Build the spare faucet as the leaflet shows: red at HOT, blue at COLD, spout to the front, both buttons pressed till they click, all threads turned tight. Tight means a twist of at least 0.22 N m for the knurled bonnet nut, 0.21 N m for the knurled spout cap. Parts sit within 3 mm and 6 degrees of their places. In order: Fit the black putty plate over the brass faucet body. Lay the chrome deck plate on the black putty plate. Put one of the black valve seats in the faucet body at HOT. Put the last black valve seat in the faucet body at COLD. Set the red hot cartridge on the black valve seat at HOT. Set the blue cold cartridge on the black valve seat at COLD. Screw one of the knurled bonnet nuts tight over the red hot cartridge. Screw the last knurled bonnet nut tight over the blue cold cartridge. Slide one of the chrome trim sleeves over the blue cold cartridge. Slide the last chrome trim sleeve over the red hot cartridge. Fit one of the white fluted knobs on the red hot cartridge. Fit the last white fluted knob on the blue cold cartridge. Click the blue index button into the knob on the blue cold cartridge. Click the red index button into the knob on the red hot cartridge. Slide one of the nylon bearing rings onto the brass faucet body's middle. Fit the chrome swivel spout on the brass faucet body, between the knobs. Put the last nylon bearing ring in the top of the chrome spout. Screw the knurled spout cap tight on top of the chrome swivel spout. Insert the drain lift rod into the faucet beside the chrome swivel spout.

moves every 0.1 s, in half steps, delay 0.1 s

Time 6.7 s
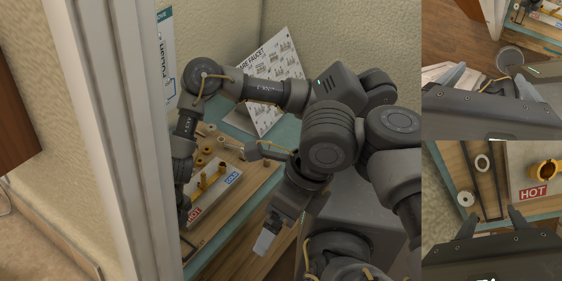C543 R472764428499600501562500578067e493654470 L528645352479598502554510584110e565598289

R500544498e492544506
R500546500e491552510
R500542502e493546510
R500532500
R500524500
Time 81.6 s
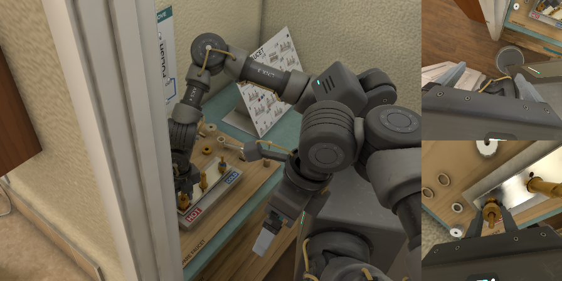C543 R477762456500600500589500545039e498654500 L528646352479598502554510583110e565598289

R500498500500620500500
R500498500500620500500e501516514
R500498500500620500500
R500498500500620500500
R500498500500620500500
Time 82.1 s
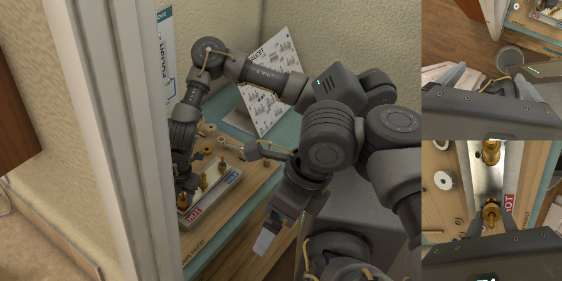C543 R477762456500600500585500447039e498659503 L528645352479598502554510584110e565598289

R500498500500620500500e501516512
R500498500500620500500
R500498500500620500500
R500498500500620500500
R500498500500618500500e502512508
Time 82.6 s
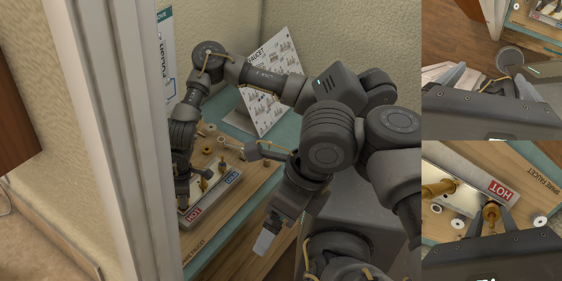C543 R477762456500600500498500400039e498665506 L528646352479598502554510584110e565598289

R500498502500618500500
R500498502500620500500
R500498502500618500500e500496498
R500498502500620500500
R500498502502620500500e498500496
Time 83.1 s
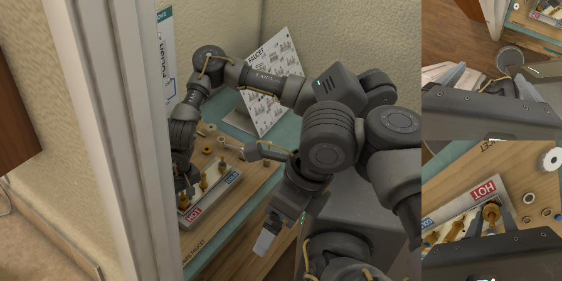C543 R477762456500600500414500450039e499668507 L528645352479598502554510584110e565598289

R500498502502620500500e498492494
R500498502500620500500
R500498502500618500500e500502500
R500498502500620500500e500496498
R500498502500618500500e500488498
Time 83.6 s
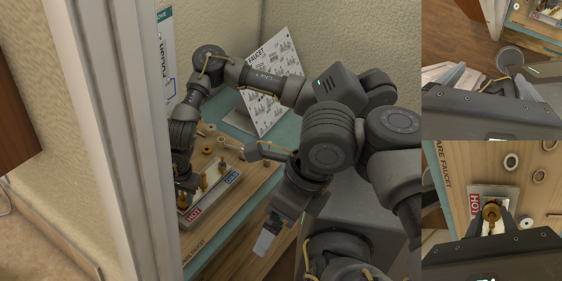C543 R477762456500600500412500548039e498668507 L528646352479598502554510584110e565598289

R500498502500620500500
R500498502500620500500
R500498502500596500500
R500498502500550500500
hold
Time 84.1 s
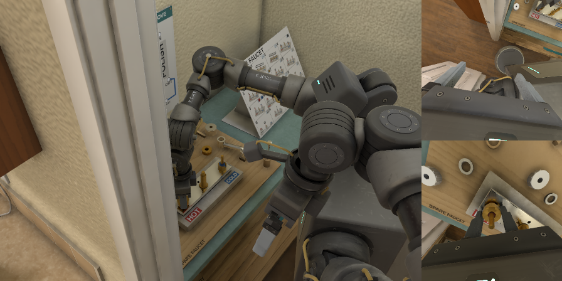C543 R477762456500600500491500600039e499670508 L528646352479598502554510584110e565598289

R500498502500502500500
hold
hold
R500498502500498500510
R500498502500498500507
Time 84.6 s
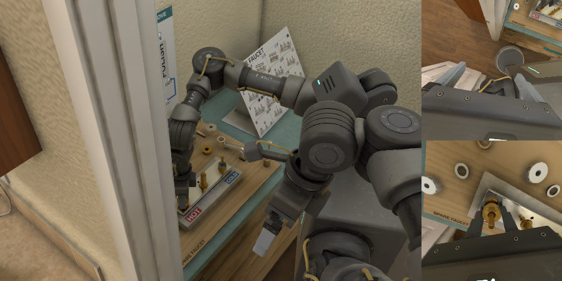C543 R477762456500600500498500600039e499670508 L528646352479598502554510584110e565598289

hold
R502500500
R502502498500492500500
R502502498500454500500e498484494
R500500500500412500500
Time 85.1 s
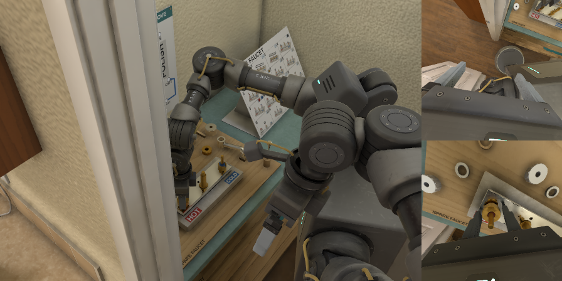C543 R477762456500600500494500600046e499670508 L528646352479598502554510584110e565598289

R500498500500386500500
R500498500500382500500
R502500500500382500500
R500500500500380500500e499476488
R500500500500380500500
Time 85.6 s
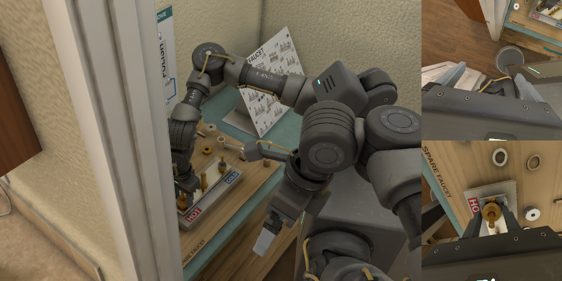C543 R477762456500600500414500552046e498666506 L528646352479598502554510584110e565598289

R498498500500380500500
R500498498500382500500
R500500500500380500500e499476486
R500500500500380500500
R500500500500380500500
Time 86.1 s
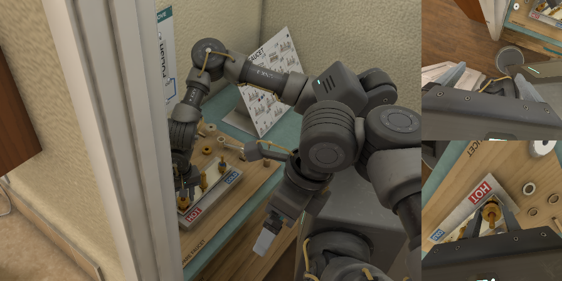C543 R477762456500600500412500453046e498660504 L528645352479598502554510584110e565598289

R502500500500382500500
R502500500500382500500e501478488
R500498500500382500500
R500500500500382500500
R500498500500380500500e500494498
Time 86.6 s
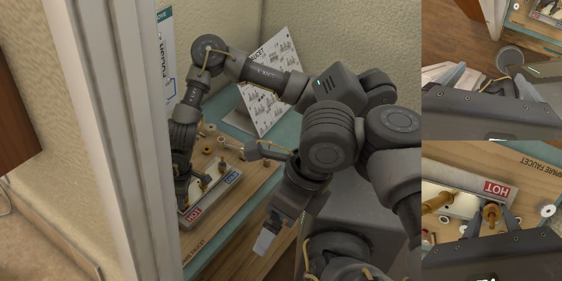C543 R477762456500600500494500400046e498655500 L528646352479598502554510583110e565598289

R500500500498380500500
R500500500498382500500
R500500502500382500500e500504502
R502500500500380500500
R500500500500380500500e500506504
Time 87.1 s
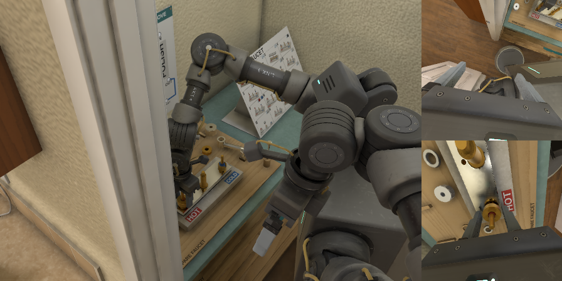C543 R477762456500600500583500443046e498654500 L528646352479598502554510584110e565598289

R500500500500382500500
R500500500500380500500
R500500500500380500500e500504502
R500500500500380500500
R500500500500382500500
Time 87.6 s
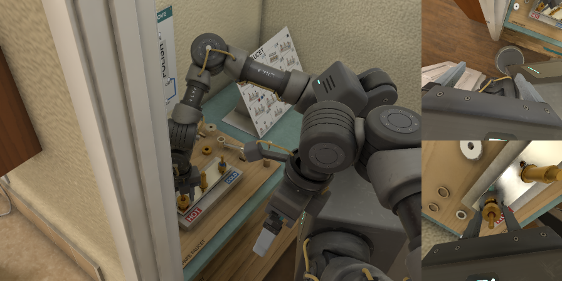C543 R477762456500600500591500541046e498654499 L528646352479598502554510584110e565598289

R500498500500390500500
R502500500500426500500
R500498500500468500500
R500500500
R500500500500500500487
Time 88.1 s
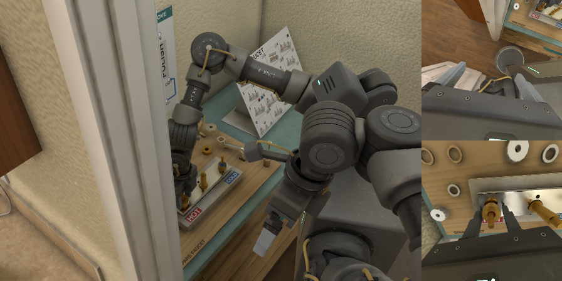C543 R477762456500600500549500587046e498652498 L528646352479598502554510584110e565598289

hold
R500500500
hold
R500500500500508500500
R500500500500546500500
R500500500500588500490
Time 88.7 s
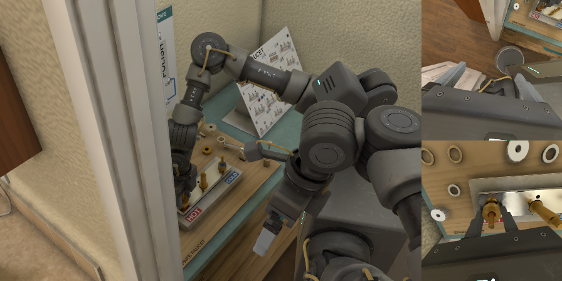C543 R477762456500600500550500587039e498652498 L528646352479598502554510584110e565598289

R500500500500614500500
R500500500500620500500
R500500500498618500500
R500500502498620500500e501516512
R500500502500620500500
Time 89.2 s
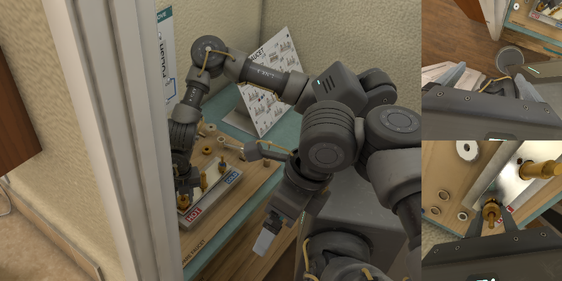C543 R477762456500600500599500516039e498657502 L528646352479598502554510584110e565598289

R500500502500620500500
R500500502500620500500
R500500502500620500500
R500500502500620500500
R500500500500620500500
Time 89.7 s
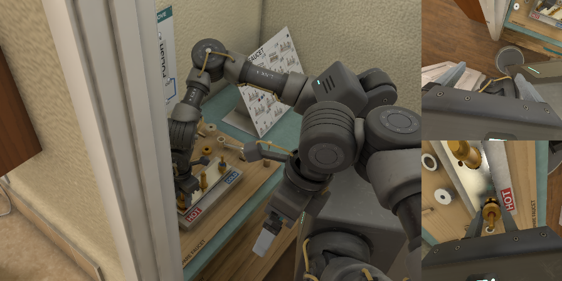C543 R477762456500600500564500423039e498662505 L528646352479598502554510584110e565598289

R500500500500620500500e500516504
R500500500500618500500
R500500500500620500500
R500500500500620500500
R500500500500618500500e500504502
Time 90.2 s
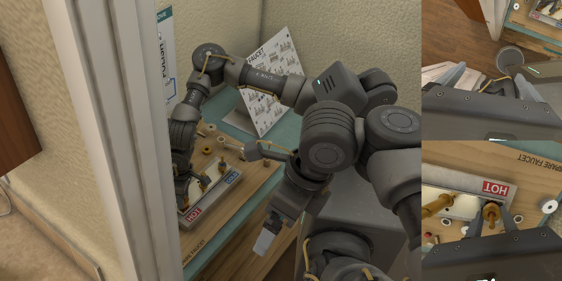C543 R477763456499600500467500406039e498667507 L528646352479598502554510584110e565598289

R500500500500620500500e500490500
R500500500500620500500
R500500500500620500500e500496500
R500500500500620500500e500494502
R500500500500620500500
